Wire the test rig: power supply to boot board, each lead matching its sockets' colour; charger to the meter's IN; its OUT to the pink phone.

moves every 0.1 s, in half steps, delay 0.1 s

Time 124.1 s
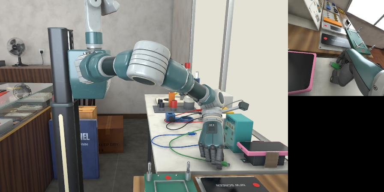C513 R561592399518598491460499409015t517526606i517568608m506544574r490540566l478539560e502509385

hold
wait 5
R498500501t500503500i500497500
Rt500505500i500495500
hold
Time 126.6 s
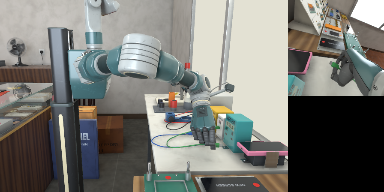C513 R554577408528596492476499403005t519532606i518560608m507544565r490540558l479540553e495504380

R457498556499464483500t500510494i502488493m500501498r500501499l500501499
R464506546498470486500t500511494i502487492l500501499
R475508533500480489500t500510494i502488493r499501499
R484506522499488494500t500505497i502492496r499501499l500501499e496500495
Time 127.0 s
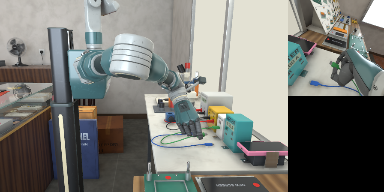C513 R546576419540592499500499400005t519532606i518560608m507545563r490541557l478541551e492506378

R490504511501494497500t499504497i501493496e497496499
Rr500502499e497498499
hold
hold
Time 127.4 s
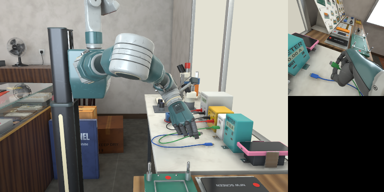C513 R545577421542591501504500400005t518533606i518560608m507545563r490543556l478542551e492505378

hold
R499498503
hold
R505500502499500503500
R528502503499498512500
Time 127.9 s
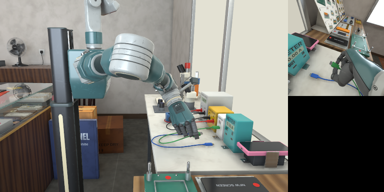C513 R545577421541591501504500400005t518533606i518560608m507545563r490543555l478542550e493505378

R554506503498494520500
R574508505499494527500
R579508505499494529500
R570508506498494525500
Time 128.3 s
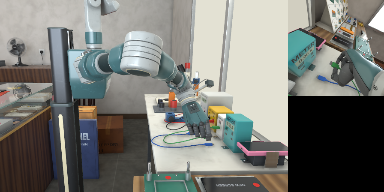C513 R559580422524597501507500400005t518533606i518560608m507545563r490543555l478542550e501503385

R554506505498494516500t500506496i502491495
R535504504499498507500t500507496i502490495
R520502502t499504497i501493496
hold
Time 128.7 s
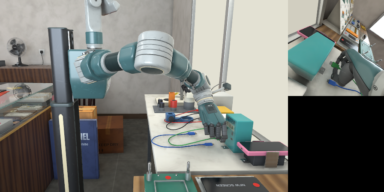C513 R567581422516599501509499400005t518533606i518560608m507545563r490543555l478542550e506503390

R501500502
hold
hold
hold
hold
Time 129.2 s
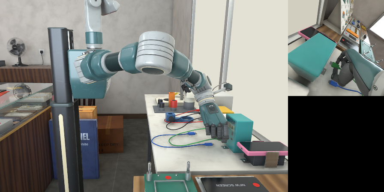C513 R568581422517599501509499400005t518533606i518561608m507545563r490543555l478542550e507503390

R504498500499504503500
R511500500498508505500e514494516
R512500503500506504500
R511498504
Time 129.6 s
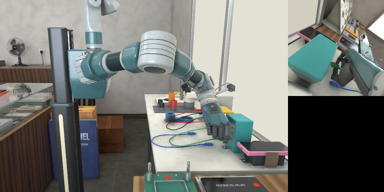C513 R570582422514599500506499400005t518533606i518561608m507545563r490543555l478542550e509502393

R507498501
R507498501
R508498503
R508498503
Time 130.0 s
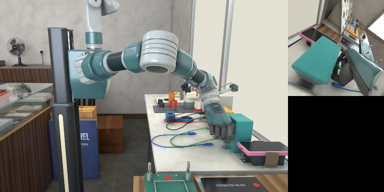C513 R571581422514599500506499400005t517533606i518561608m507545563r490543555l478542550e510502394

R508498503
R509498505t501505497i502490495
Rt501507496i502489494
Rt502509495i503487493
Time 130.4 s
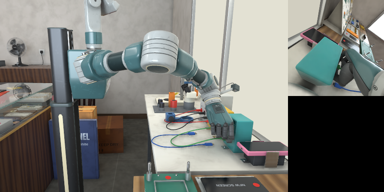C513 R572581422514599500506499400005t517533606i518561608m507545563r490543555l478542550e510503395

Rt502510494i503486492
Rt502512494i503485491
R503498503t502513493i502484490
hold
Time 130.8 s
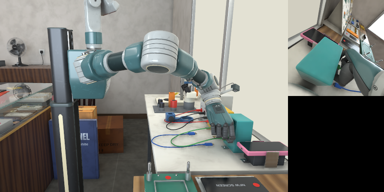C513 R573582422514599500506499400004t517533606i518560608m507545563r490543555l478542550e510503395

hold
hold
R508498503t503518490i504480487
R511498504t504519489i505479486
R515496504t504521487i505477485
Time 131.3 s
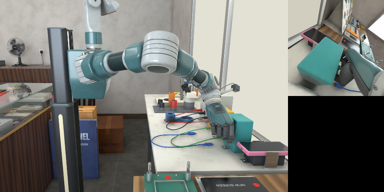C513 R573582422513599500506499400004t516533606i518560608m507545563r490543555l478542550e511503395

R518494505
R520494506
R521494508
hold
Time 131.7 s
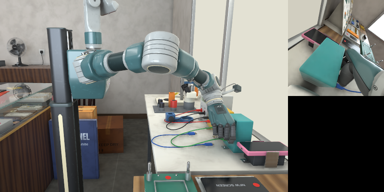C513 R574582422513599500505499400002t513534605i518559608m507545563r490543555l478542550e512503396

hold
hold
R501500502500500500500 B500500500
hold
hold
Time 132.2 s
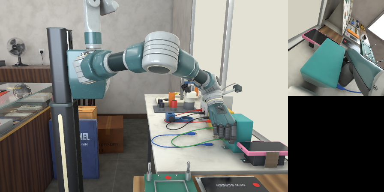C513 R574582422514599500505499400002t514535605i518559608m507545563r490543555l478542550e511503395

hold
R498498501 B500500500
hold
hold
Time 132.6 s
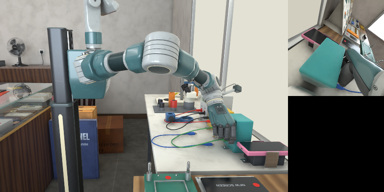C513 R574582422513599500505499400002t514535605i519559608m507545563r490543555l478542550e511503395

hold
hold
R498498501
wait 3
Rt503513493i503486492
Rt500502499i500497499
Rt500499500i501500500
